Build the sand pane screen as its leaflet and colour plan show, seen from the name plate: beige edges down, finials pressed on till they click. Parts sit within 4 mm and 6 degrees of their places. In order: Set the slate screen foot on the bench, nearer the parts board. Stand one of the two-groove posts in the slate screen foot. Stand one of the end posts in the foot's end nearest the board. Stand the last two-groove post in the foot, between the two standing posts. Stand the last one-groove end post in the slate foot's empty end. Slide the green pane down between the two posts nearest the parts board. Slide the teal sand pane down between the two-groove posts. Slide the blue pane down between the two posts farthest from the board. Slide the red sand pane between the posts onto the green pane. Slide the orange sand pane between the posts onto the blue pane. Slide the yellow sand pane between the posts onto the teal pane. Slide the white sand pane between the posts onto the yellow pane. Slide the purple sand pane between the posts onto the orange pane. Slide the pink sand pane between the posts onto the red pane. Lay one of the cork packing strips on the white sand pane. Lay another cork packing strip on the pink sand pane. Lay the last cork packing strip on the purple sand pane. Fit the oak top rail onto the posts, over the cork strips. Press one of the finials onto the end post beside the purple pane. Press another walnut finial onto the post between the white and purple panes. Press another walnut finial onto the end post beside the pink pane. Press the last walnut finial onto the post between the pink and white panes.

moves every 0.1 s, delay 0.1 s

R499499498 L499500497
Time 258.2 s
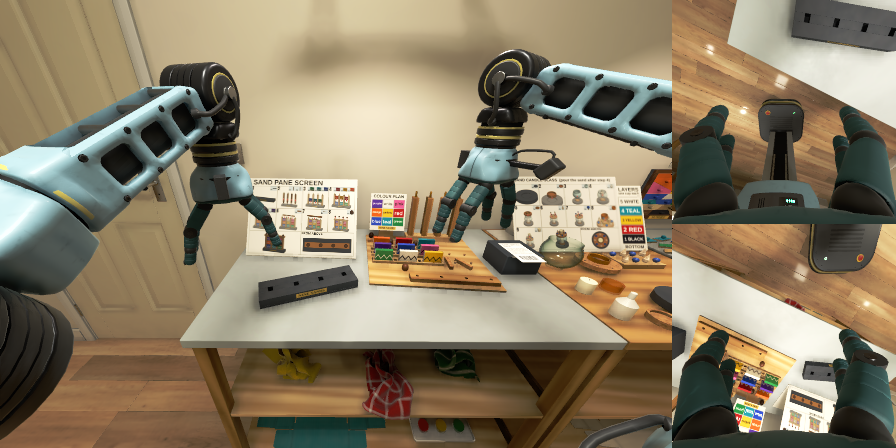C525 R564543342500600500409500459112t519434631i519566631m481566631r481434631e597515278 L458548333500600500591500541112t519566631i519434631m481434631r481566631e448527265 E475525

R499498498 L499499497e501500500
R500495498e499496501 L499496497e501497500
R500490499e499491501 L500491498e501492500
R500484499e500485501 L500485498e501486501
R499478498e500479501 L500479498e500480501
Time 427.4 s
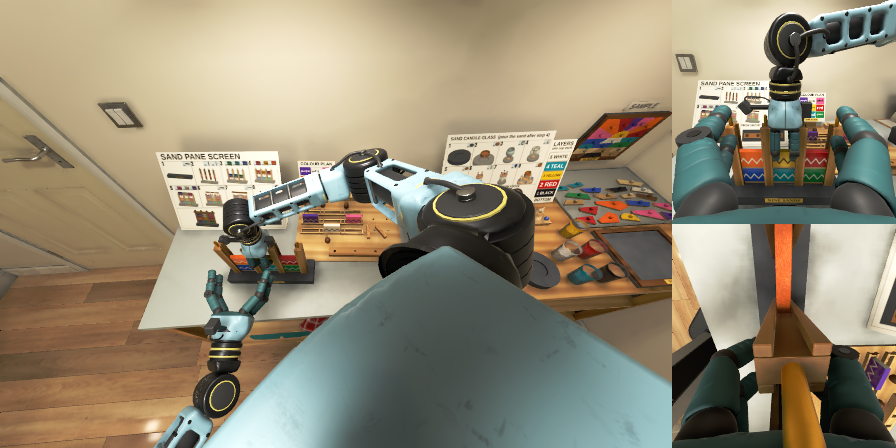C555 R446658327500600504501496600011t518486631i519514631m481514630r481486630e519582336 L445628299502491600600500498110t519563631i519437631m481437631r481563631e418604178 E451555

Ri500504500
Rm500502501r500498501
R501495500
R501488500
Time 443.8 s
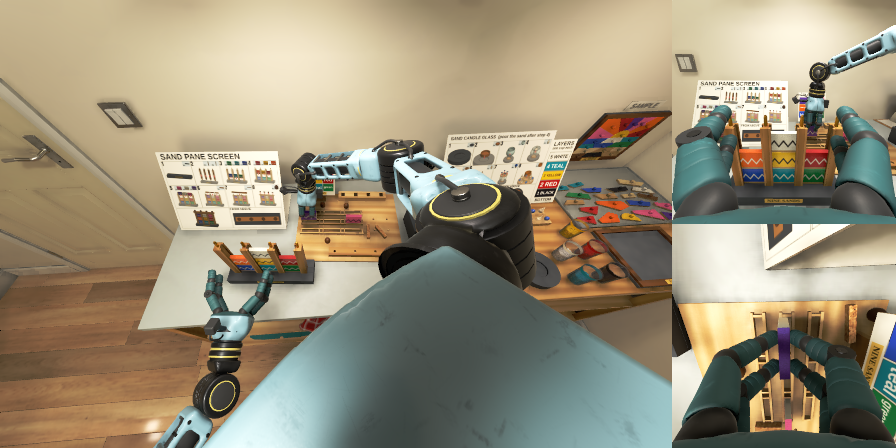C555 R474667378493600501503499600006t518489631i519511631m481512630r481489630e536579340 L445627299502491600600500498110t519563631i519437631m481437631r481563631e418604178 E451555

R453461447
R452453446
R454447448e479486504
R456442450
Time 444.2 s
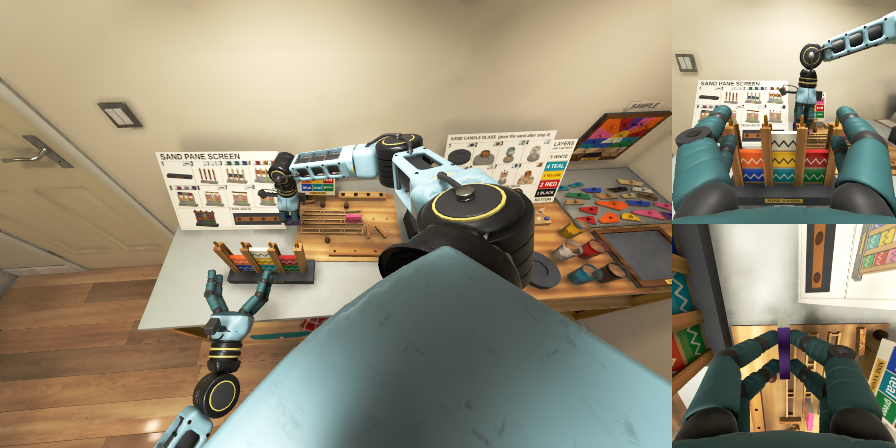C555 R460656364493600501502499600006t518489631i519511631m481512630r481489630e534576341 L445627299502491600600500498110t519563631i519437631m481437631r481563631e418604178 E451555

R457439452499499500500
R458438453
R459438453
R459442453
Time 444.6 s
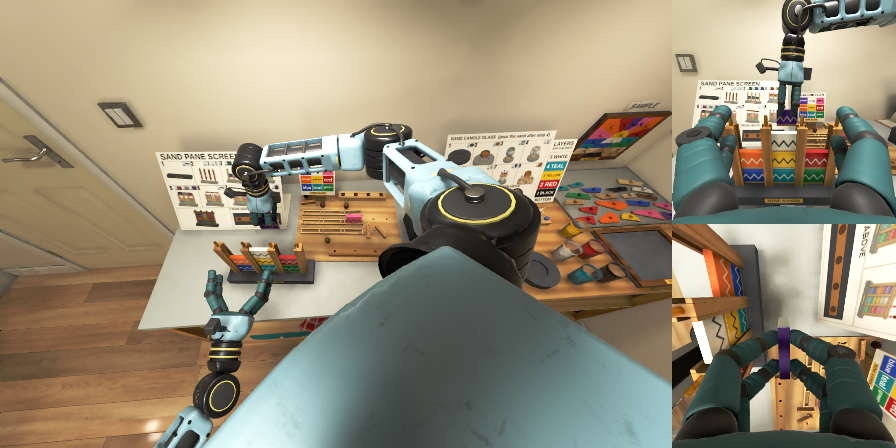C555 R447638349493600501502499600006t518489631i519511631m481512630r481489630e526571343 L445627299501491600600500499110t519563631i519437631m481437631r481563631e418604178 E451555

R461450455
R465466459
R471482466
R478494474
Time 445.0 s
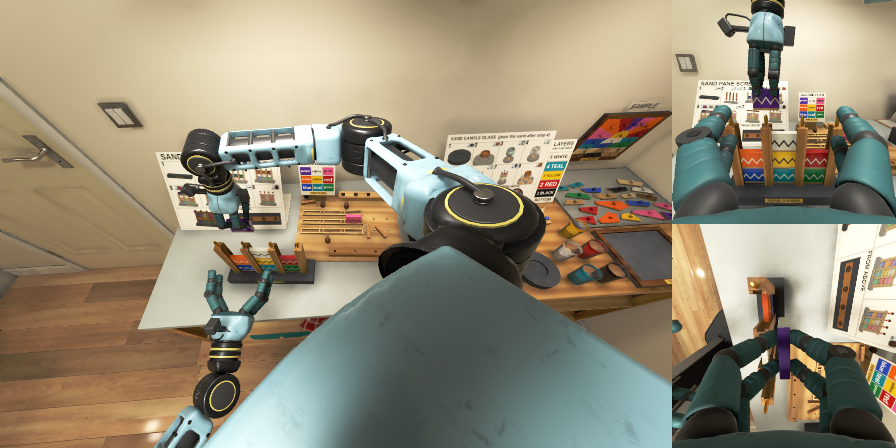C555 R434621335493600500502500600006t518489631i519511631m481512630r481489630e515567341 L445627299501491600600500499110t519563631i519437631m481437631r481563631e418604178 E451555

R485501482
R491503489
R495502493
R498501496
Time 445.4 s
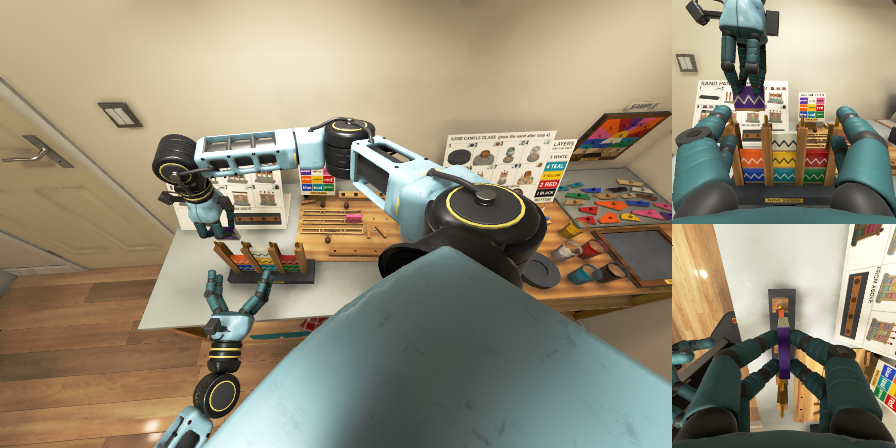C555 R428620328493600500502500600006t518489631i519511631m481512630r481489630e508567338 L445627299501491600600500499110t519563631i519437631m481437631r481563631e418604178 E451555

hold
hold
hold
R499504498501501497500
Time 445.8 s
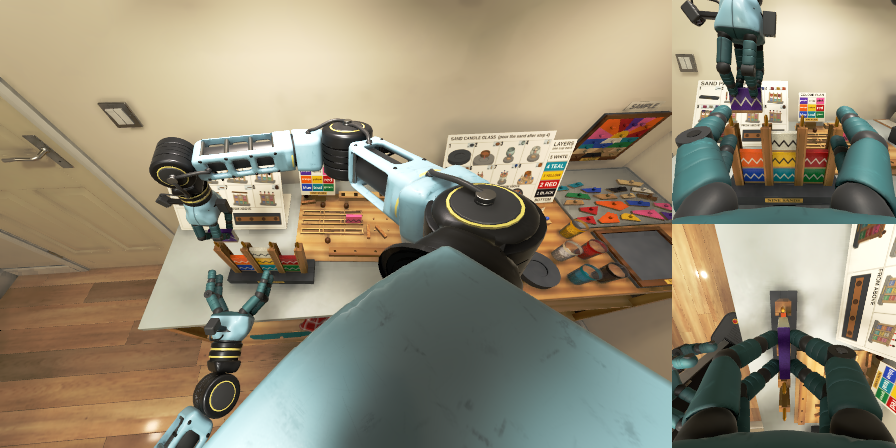C555 R427621328493600500502500600006t518489631i519511631m481512630r481489630e507567338 L445627299501491600600500499110t519563631i519437631m481437631r481563631e418604178 E451555

R497509497502501494500
R495513497502501492500
R495514497502501492500
R497514498501501494500
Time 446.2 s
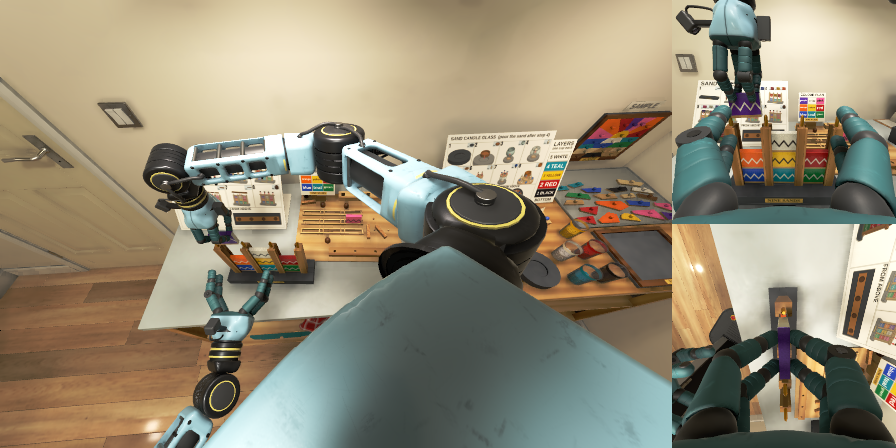C555 R426624327499600501503499600006t518489631i519511631m481512630r481489630e503567336 L445627299501491600600500499110t519563631i519437631m481437631r481563631e418604178 E451555

R499514499
R502515499501500500500
R503517499501500502500
R506525499500500507500
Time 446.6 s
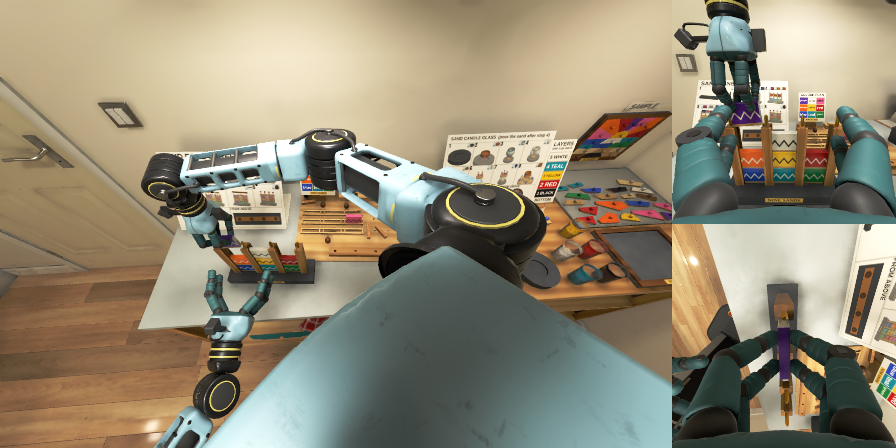C555 R425629327503600502503498600006t518489631i519511631m481512630r481489630e500568333 L445627299501491600600500499110t519563631i519437631m481437631r481563631e418604178 E451555

R507532499500500510500
R507536500500500509500
R505534499
R503527499
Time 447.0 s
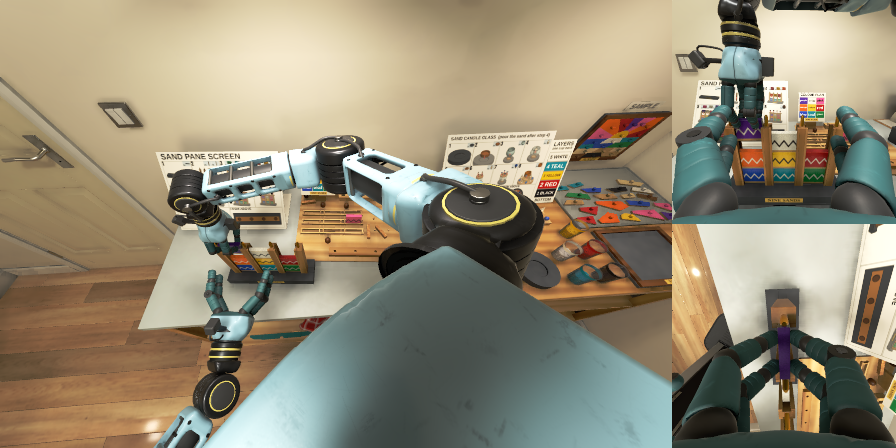C555 R427639327495600502503498600006t518489631i519511631m481512630r481489630e505573334 L445627299502491600600500498110t519563631i519437631m481437631r481563631e418604178 E451555

R502518499
R501510499
Rt500511496m500484493
hold
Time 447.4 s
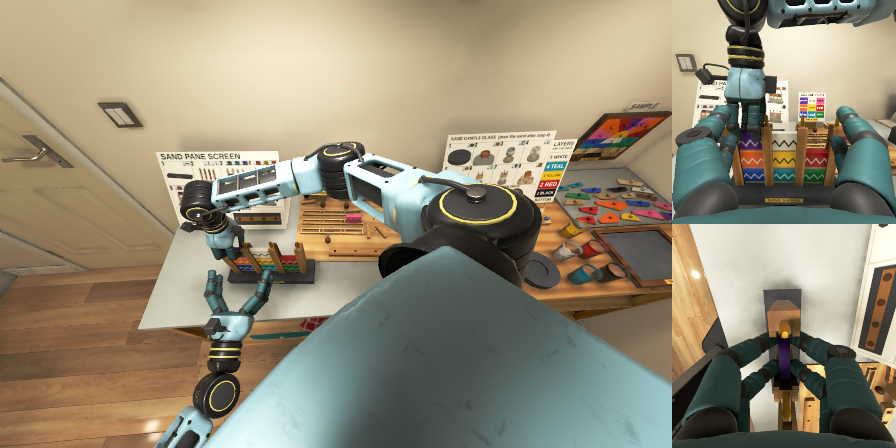C555 R427645327494600502503498600006t518489631i519511631m481512630r481489630e506576334 L445627299501491600600500499110t519563631i519437631m481437631r481563631e418604178 E451555

hold
Rt500508497i500486494m500488495r500512495
Rt500503499i500495498m500496498r500504498
Rt500499500i500501500m500501500r500499500
Rt500497500i500503500m500503500r500497500
Rt500495500i500505500m500505500r500495500
Rt500493500i500508499m500507500r500493500
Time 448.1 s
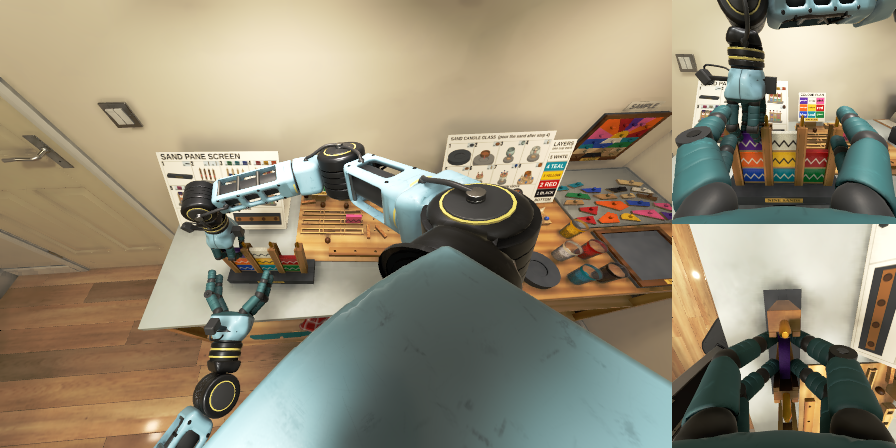C555 R427645327493600502503498600010t518487631i519513632m481514631r481487631e506576334 L445627299502491600600500498110t519563631i519437631m481437631r481563631e418604178 E451555

Ri500506499m500505500
Rt500497500i500503500m500502500
R501498499
R501492499
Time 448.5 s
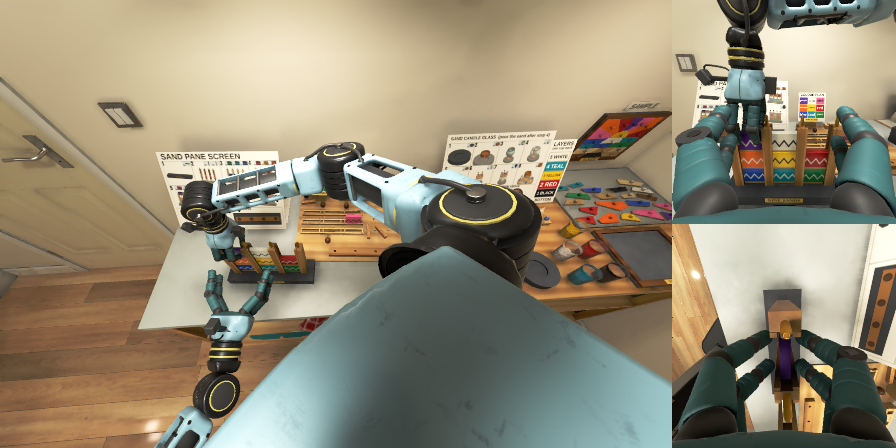C555 R427645327493600502503498600023t518480631i519520631m481520631r481481631e506576334 L445627299502491600600500498110t519563631i519437631m481437631r481563631e418604178 E451555

R501484499
R501470499
R501459500
R502453500
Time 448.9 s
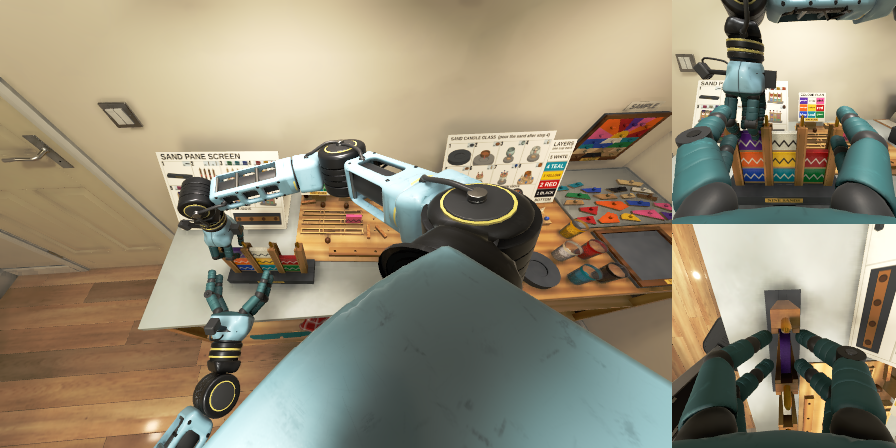C555 R427641327493600502503498600023t518480631i519520631m481519631r481480631e506574335 L445627299502491600600500498110t519563631i519437631m481437631r481563631e418604178 E451555

R504453501
R513462506500500499500
R525473514500500498500
R541485524499500497500
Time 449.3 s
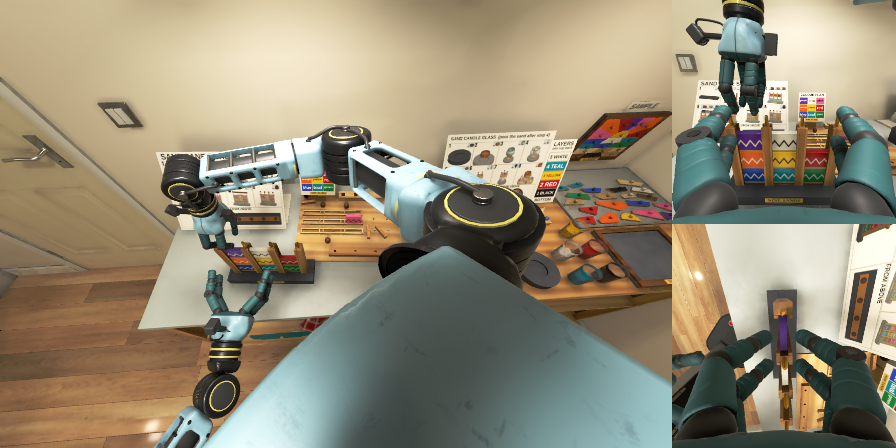C555 R428627327493600503503498600023t518480631i519520631m481519631r481480631e508569338 L445627299502491600600500498110t519563631i519437631m481437631r481563631e418604178 E451555

R555496531499500496500
R566506537499499496500
R570513539499499495500
R571520540499499495500
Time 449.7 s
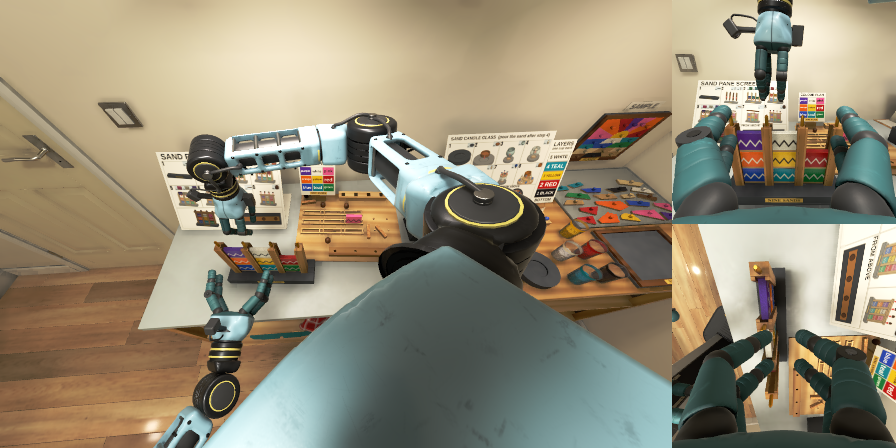C555 R442624336496600502503498600023t518480631i519520631m481519631r481480631e521567343 L445627299502491600600500498110t519563631i519437631m481437631r481563631e418604178 E451555

R570526539499500495500
R568533538499500495500
R566538536499500495500
R564541536499500495500
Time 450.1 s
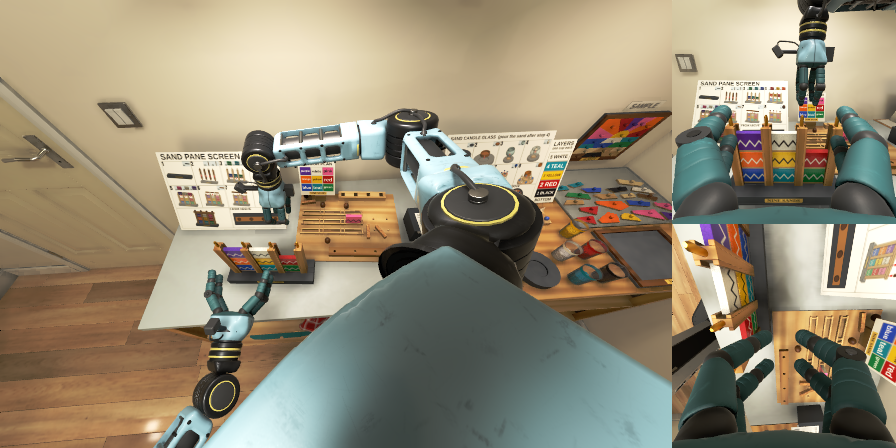C555 R464631348500600501502499600023t518480631i519520631m481519631r481480631e540566345 L445627299502491600600500498110t519563631i519437631m481437631r481563631e418604178 E451555

R563543535500500496500
R562544535500500496500
R562544535
R563543535
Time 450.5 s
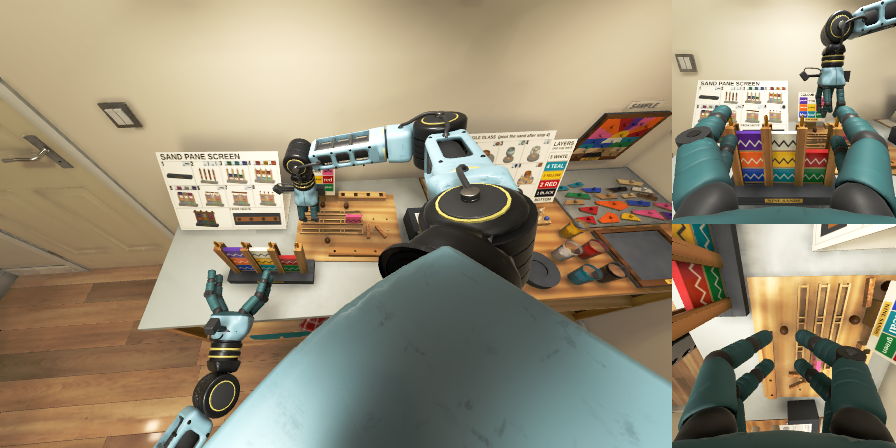C555 R484645360505600500502500600023t518480631i519520631m481519631r481480631e552566343 L445627299502491600600500498110t519563631i519437631m481437631r481563631e418604178 E451555

R563542535
R560539533501499499500
R554536529
R545530524
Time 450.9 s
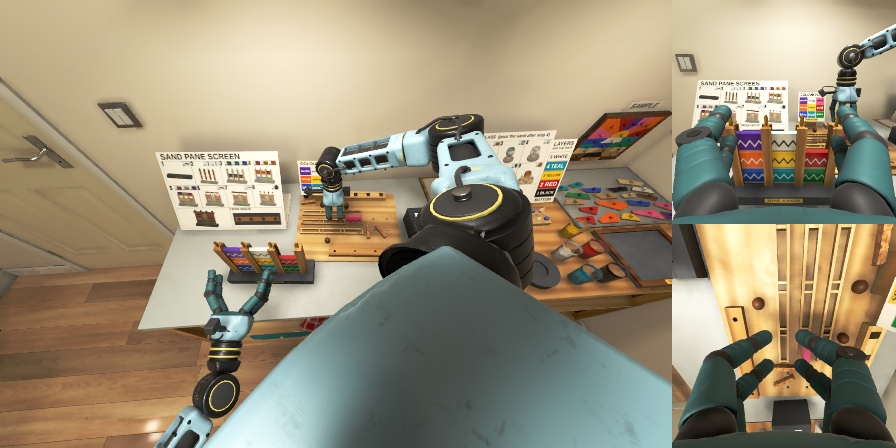C555 R503659371506600499502501600023t518480631i519520631m481519631r481480631e560567340 L445627299502492600600500498110t519563631i519437631m481437631r481563631e418604178 E451555

R535523518
R525515513
R517510509
R511506505
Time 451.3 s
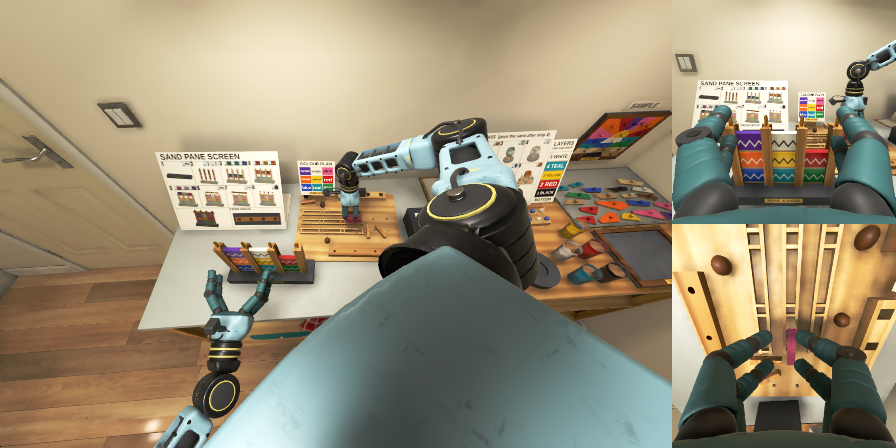C555 R515667378507600499501500600023t518480631i519520631m481519631r481480631e561568339 L445627299502492600600500498110t519563631i519437631m481437631r481563631e418604178 E451555

R507504503
hold
hold
hold
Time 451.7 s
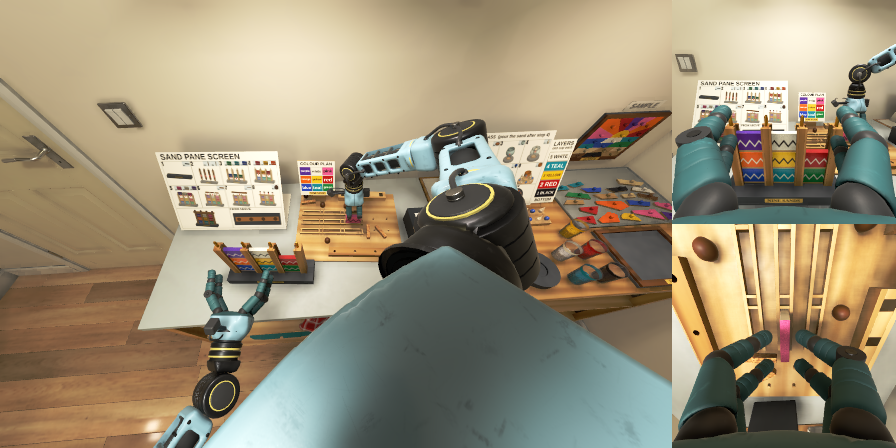C555 R519669380507600500501500600023t518480631i519520631m481519631r481480631e561569339 L445627299502491600600500498110t519563631i519437631m481437631r481563631e418604178 E451555

hold
R500503499
R500508500
R500513500
R499515500
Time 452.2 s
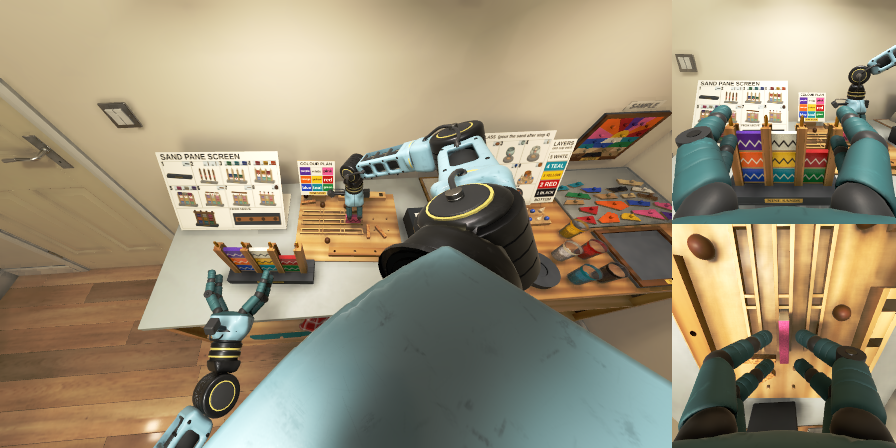C555 R519671380507600500501500600023t518480631i519520631m481519631r481480631e561569339 L445627299502491600600500499110t519563631i519437631m481437631r481563631e418604178 E451555

R500514499500501499500
R500510499
R500506498
hold
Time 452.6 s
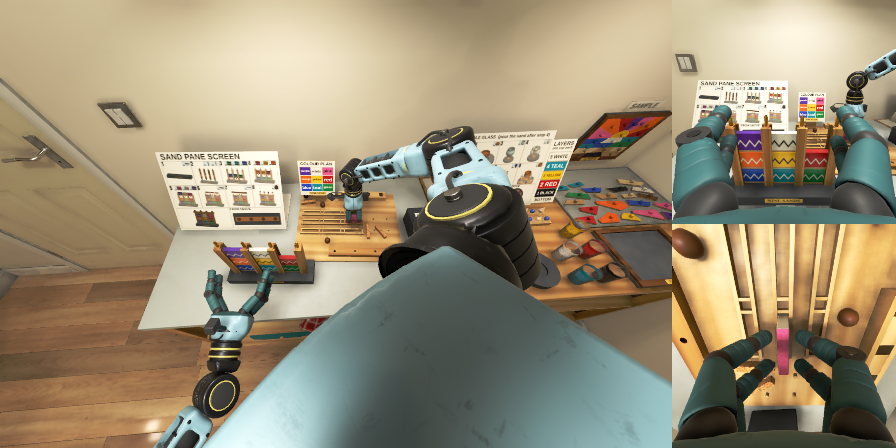C555 R519675380507600499502500600023t518480631i519520631m481519631r481480631e558572339 L445627299501492600600500499110t519563631i519437631m481437631r481563631e418604178 E451555

hold
R500499499
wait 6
Rt500505500i500494500m500496500r500504500
hold
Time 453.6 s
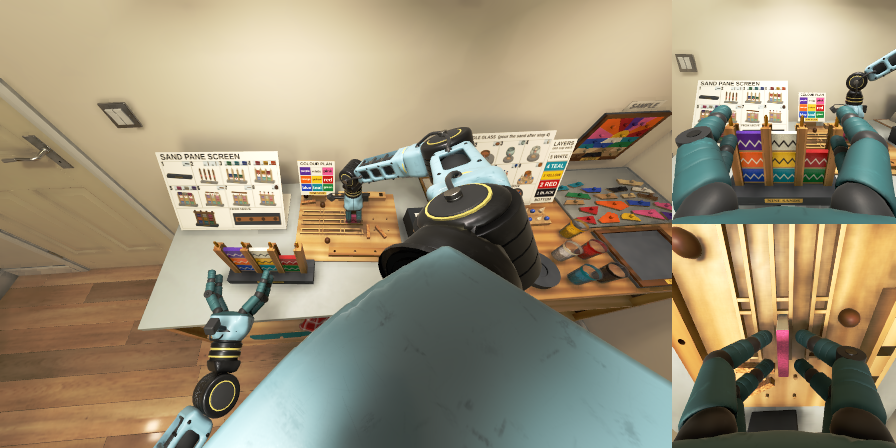C555 R519676380508600500502500600023t518480631i519520631m481519631r481480631e558573339 L445627299502491600600500498110t519563631i519437631m481437631r481563631e418604178 E451555

Rt500505500i500494500
Rt500505500i500494500m500496501r500504501
Rt500505500m500496501r500504501
Rm500496500r500505500
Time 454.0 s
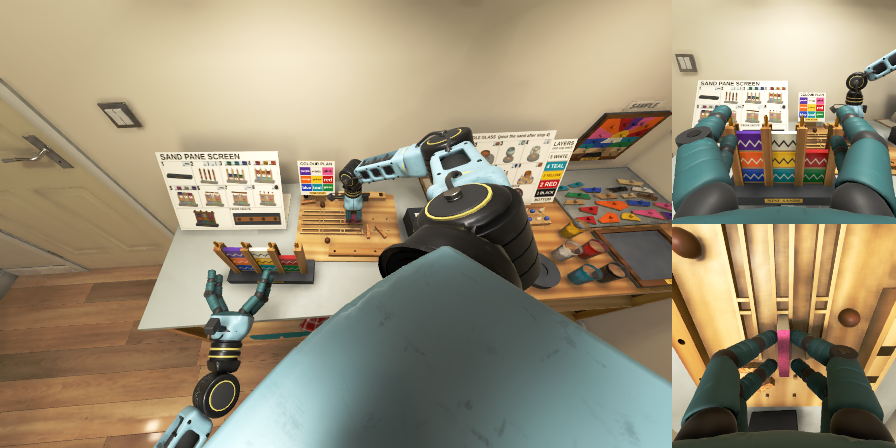C555 R519676380508600500502500600010t518487631i519513632m481515631r481485631e558573339 L445627299502491600600500498110t519563631i519437631m481437631r481563631e418604178 E451555

Rt500502499i500495498m500497499r500503499
R499499499t500506497i500488495m500491496r500509496
Rt500510495i500482491m500485493r500514493
Rt500512495i500481491m500484493r500516493
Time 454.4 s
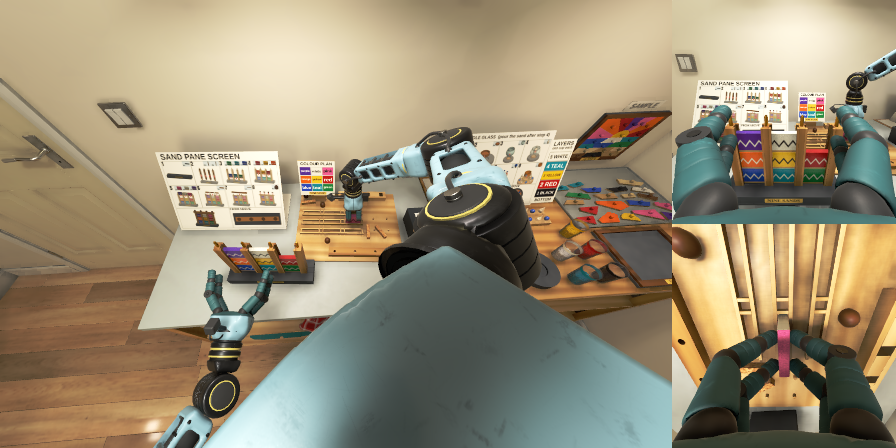C555 R518676380508600500502500600007t518488631i519512631m481512631r481488631e558573339 L445627299502491600600500499110t519563631i519437631m481437631r481563631e418604178 E451555

R500495498m500485493r500515493
R500488498500499501500
R499481497
R497474495
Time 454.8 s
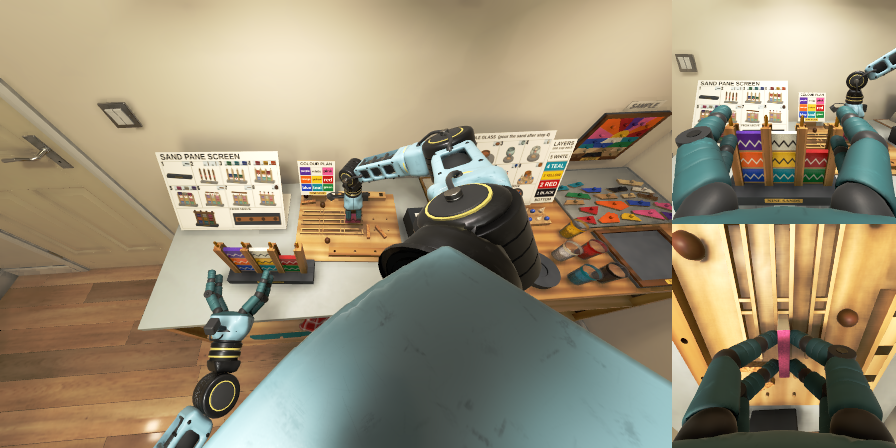C555 R518674380507600500502500600006t518488631i519511631m481512630r481489630e558572339 L445627299502491600600500498110t519563631i519437631m481437631r481563631e418604178 E451555

R489471488500500500500
R479472477
R467472466
R458470457
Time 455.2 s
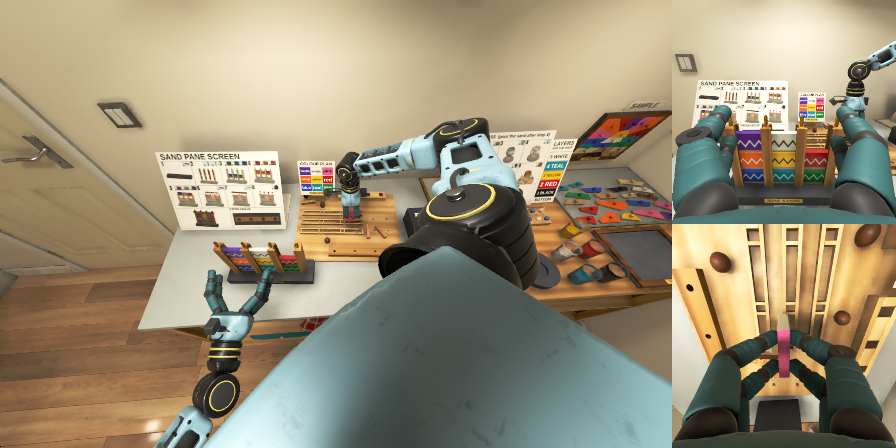C555 R514666376507600500502500600006t518489631i519511631m481512630r481489630e562568339 L445627299502491600600500498110t519563631i519437631m481437631r481563631e417604178 E451555

R453465452
R451459451
R453453452e488494506
R455449454
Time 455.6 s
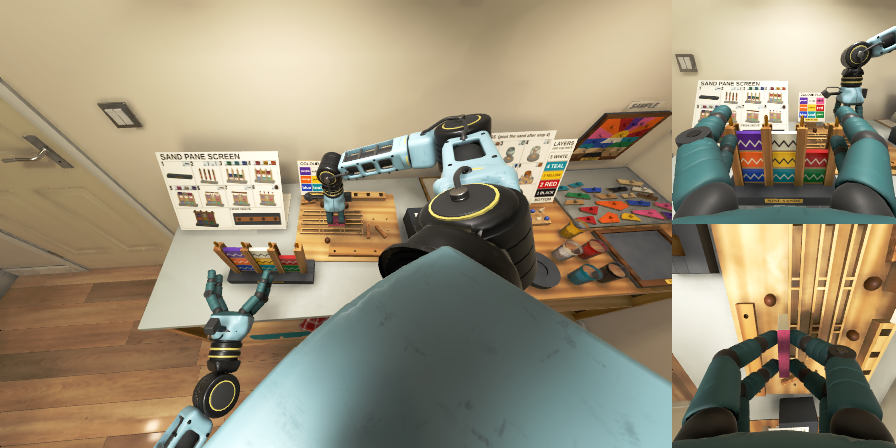C555 R500655362507600500502500600006t518489631i519511631m481512630r481489630e562566340 L445627299502491600600500498110t519563631i519437631m481437631r481563631e418604178 E451555

R457446455
R457444456
R457443457
R457443457
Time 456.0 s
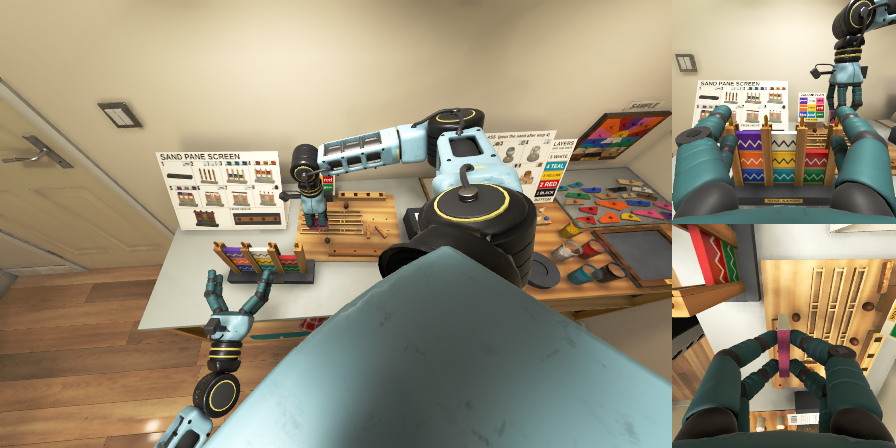C555 R486638349507600500502500600006t518489631i519511631m481512630r481489630e557564342 L445628299501491600600500499110t519563631i519437631m481437631r481563631e418604178 E451555

R458448457
R459455458
R464468462
R470483468
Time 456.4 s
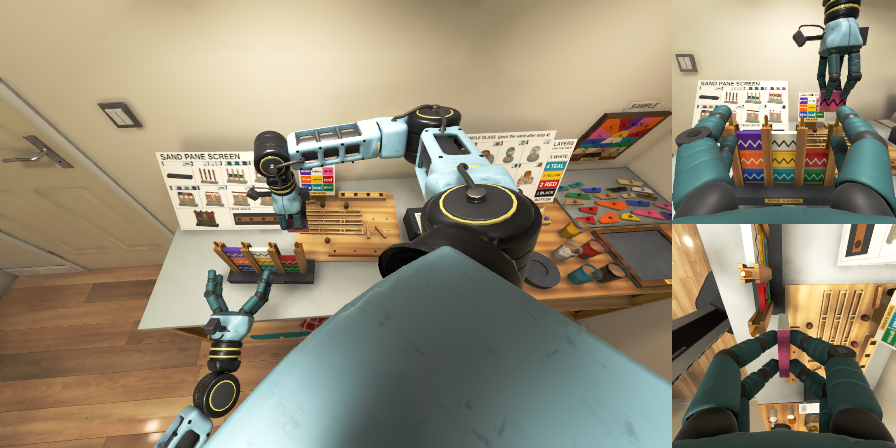C555 R473623336507600500502500600006t518489631i519511631m481512630r481489630e547564344 L445628299501491600600500499110t519563631i519437631m481437631r481563631e418604178 E451555

R477496475
R484502483
R490503488
R494503492
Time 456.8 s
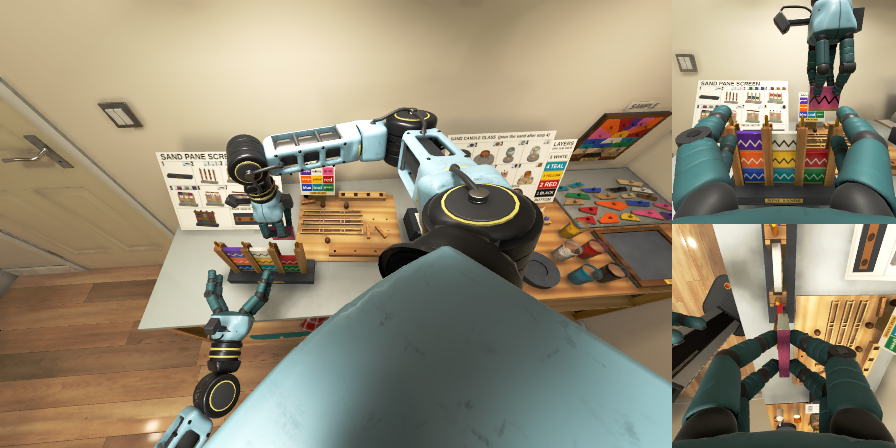C555 R465621329507600500502500600006t518489631i519511631m481512630r481489630e537566345 L445628299501491600600500499110t519563631i519437631m481437631r481563631e418604178 E451555

hold
R498501497
hold
hold
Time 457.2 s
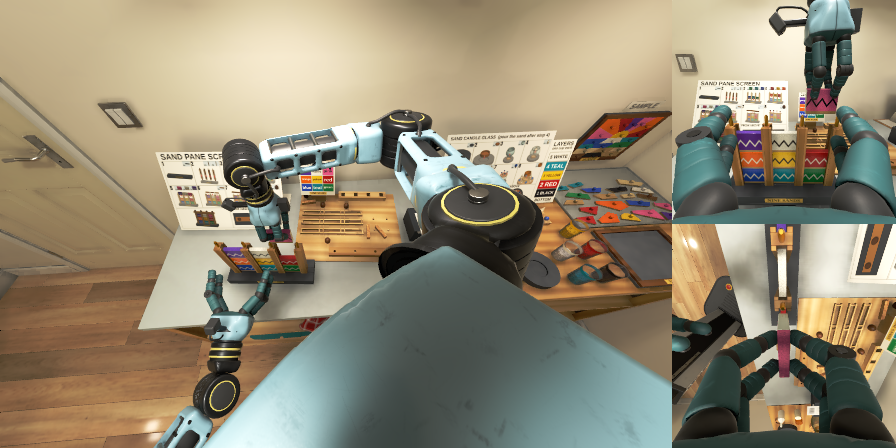C555 R464621327507600500502500600006t518489631i519511631m481512630r481489630e535567345 L445628299501491600600500499110t519563631i519437631m481437631r481563631e418604178 E451555

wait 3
R501499499
Rt500511495i500481491m500486494r500514494
hold
hold
R501504498501500497500e493498500
R500509498502500494500
R498513498502500492500
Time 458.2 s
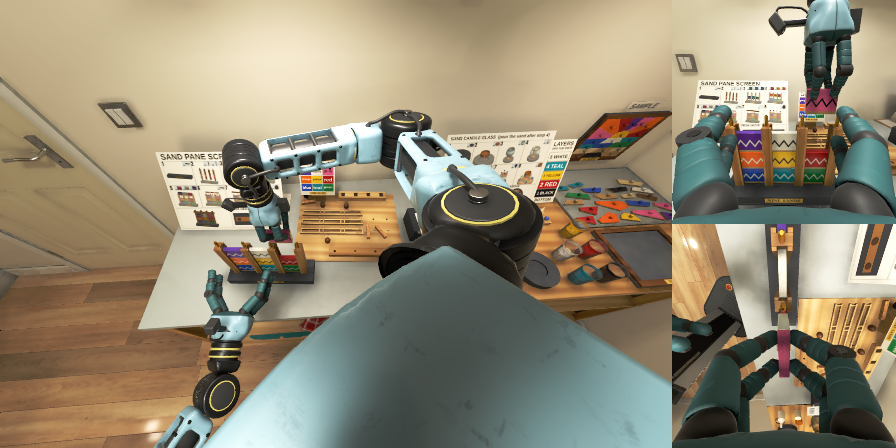C555 R464622327508600500502500600006t518489631i519511631m481512630r481489630e534567345 L445628299502491600600500498110t519563631i519437631m481437631r481563631e418604178 E451555

R497515498501500492500
R497515498500500494500
R499515499
R501515499500500500500
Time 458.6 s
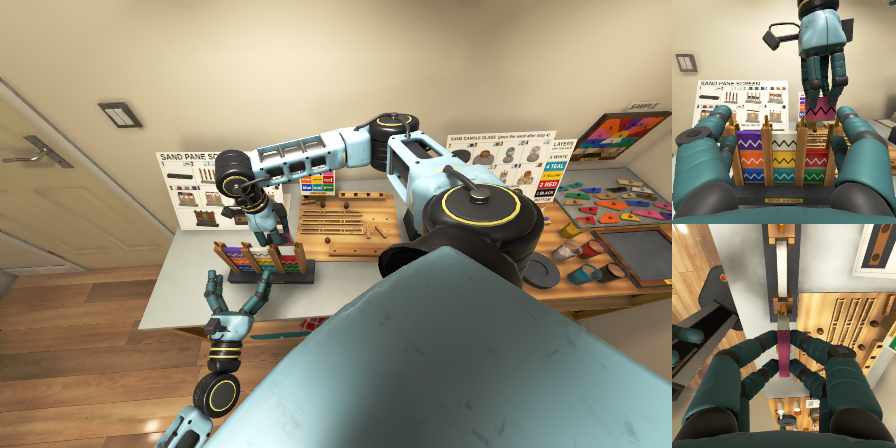C555 R463626327516599501501499600006t518489631i519511631m481512630r481489630e529568344 L445628299501491600600500499110t519563631i519437631m481437631r481563631e418604178 E451555

R503517499500500503500
R505524499500500507500
R506532499500500510500
R506536499500500509500
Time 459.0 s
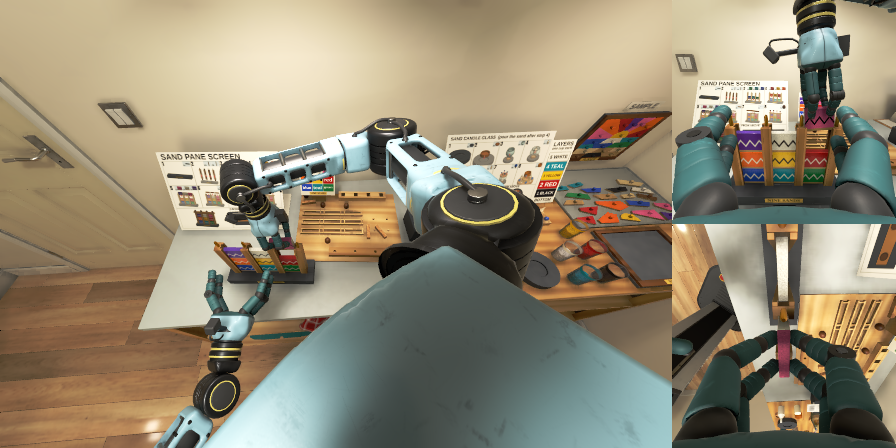C555 R464632327515599501502499600006t518489631i519511631m481512630r481489630e530570344 L445628299502491600600500498110t519563631i519437631m481437631r481563631e418604178 E451555

R504534499
R502526499
R501517499
R500509499
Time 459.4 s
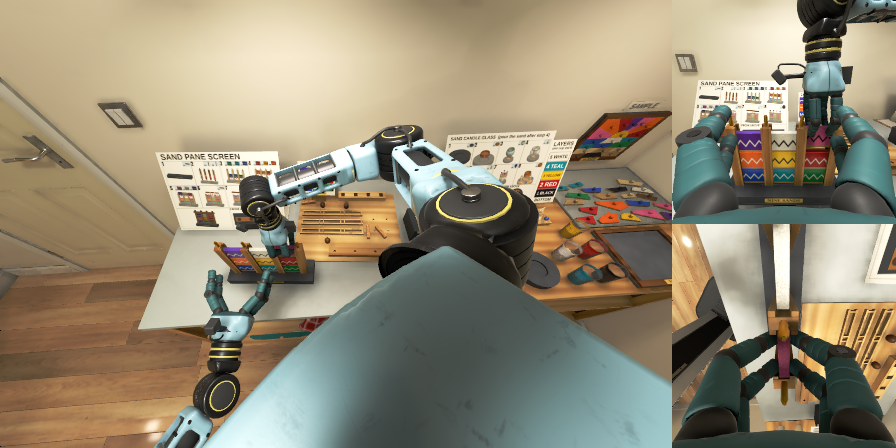C555 R465643327507600501502499600006t518489630i519511631m481512630r481489630e534573343 L445628299502491600600500498110t519563631i519437631m481437631r481563631e418604178 E451555

hold
hold
hold
Rt500509496i500485493m500490496r500510496
Rt500503499i500495498m500496499r500503499
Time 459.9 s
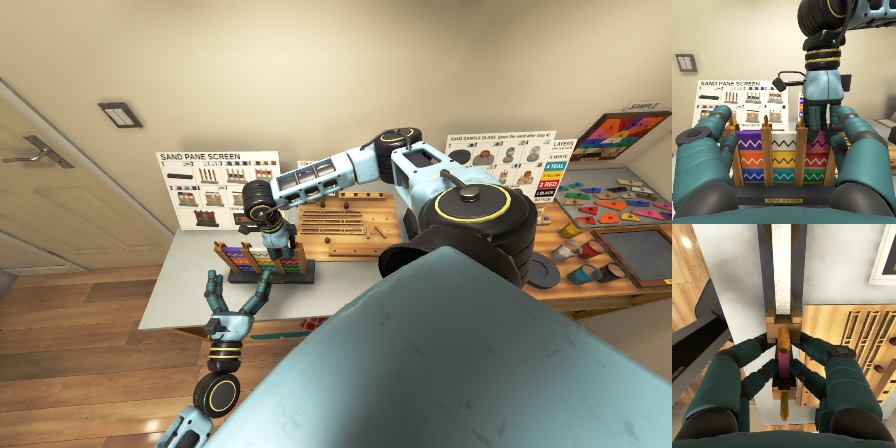C555 R465645327507600501502499600007t518488631i519511631m481512630r481488631e534574342 L445628299502491600600500498110t519563631i519437631m481437631r481563631e418604178 E451555

Rt500499500i500501500m500501500r500499500
Rt500497500i500503500m500503500r500497500
Rt500495500i500505500m500505500r500495500
Rt500493500i500508500m500507500r500493500
Rt500495500i500506500m500505500r500495500
Ri500503500
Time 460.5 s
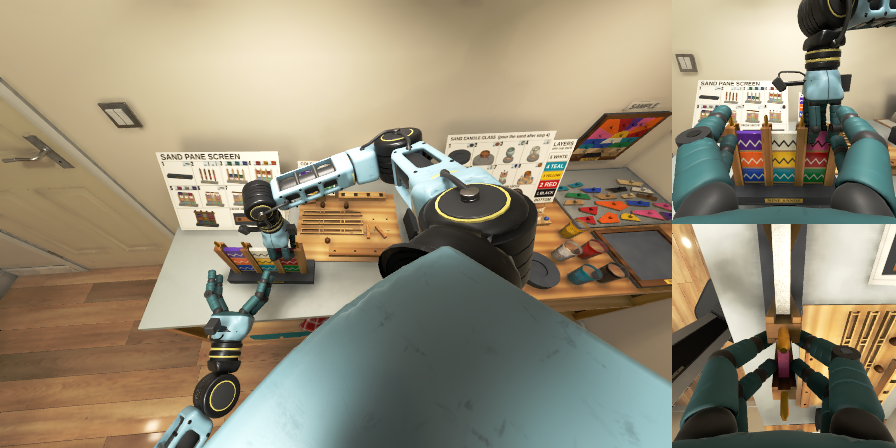C555 R465645327507600501502499600017t518483631i519516631m481517631r481483631e534574342 L445628299502491600600500498110t519563631i519437631m481437631r481563631e418604178 E451555

R501498499
R501492499
R501483499
R501470499
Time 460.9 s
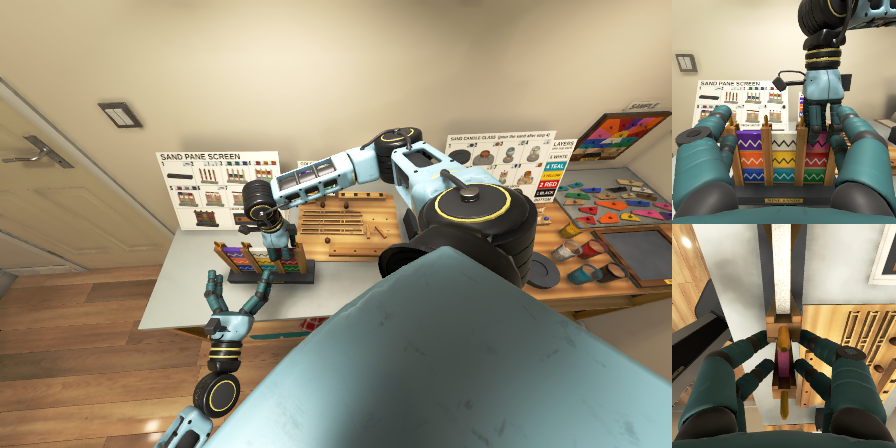C555 R465645327507600501502499600023t518480631i519520631m481519631r481481631e534574342 L445628299502491600600500498110t519563631i519437631m481437631r481563631e418604178 E451555

R503458499
R511452501
R521451504500501499500
R535463507500508497500
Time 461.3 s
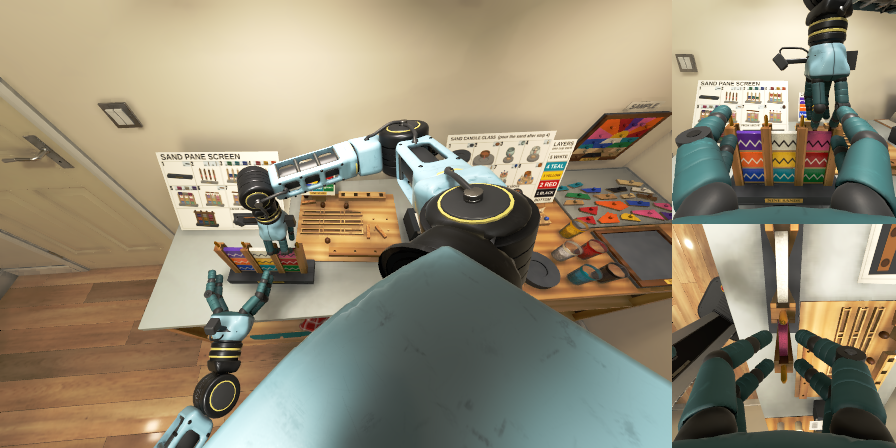C555 R465634327506600501502499600023t518480631i519520631m481519631r481481631e536570344 L445628299502491600600500498110t519563631i519437631m481437631r481563631e418604178 E451555

R547478510499516495500
R555498512499527493500
R559512514498534492500
R559523515497540491500
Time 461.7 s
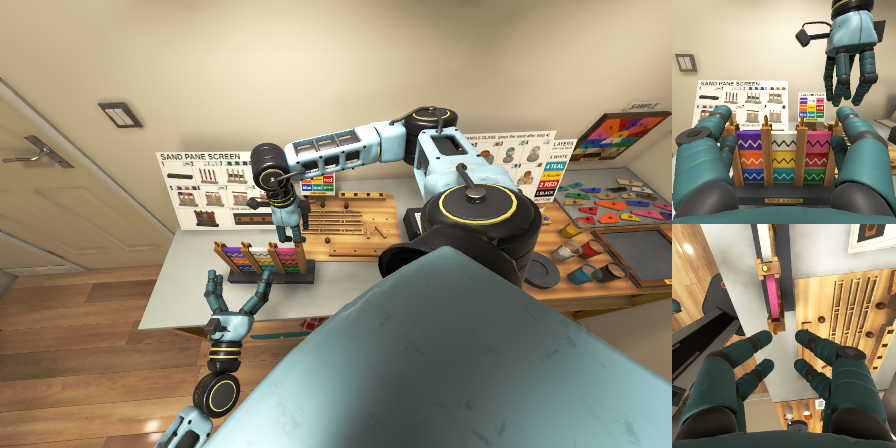C555 R478625330509600499515499599023t518480631i519520631m481519631r481481631e548565344 L445628299502491600600500498110t519563631i519437631m481437631r481563631e418604178 E451555

R558528516496542491500
R556530518495542491500
R554531522494542491500
R551531526493542492500
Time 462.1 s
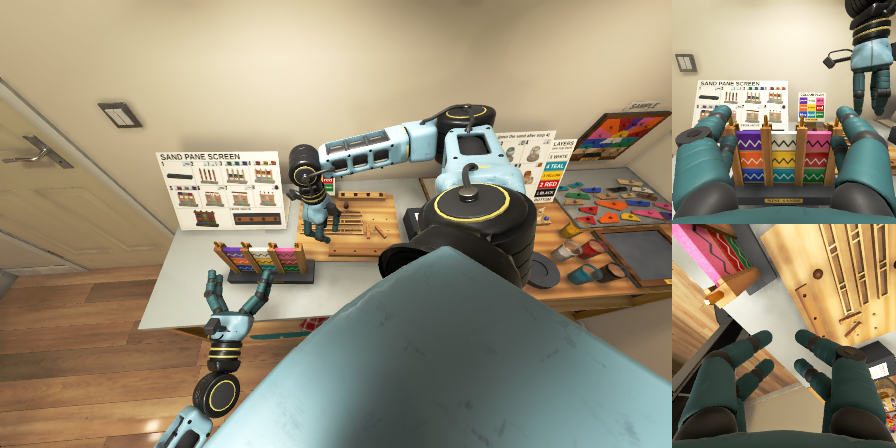C555 R496633335516598489556500583023t518480631i519520631m481519631r481481631e562562341 L445628299502491600600500498110t519563631i519437631m481437631r481563631e418604178 E451555

R549531530493542493500
R547531534492542495500
R546533537492542496500
R546539539492540497500
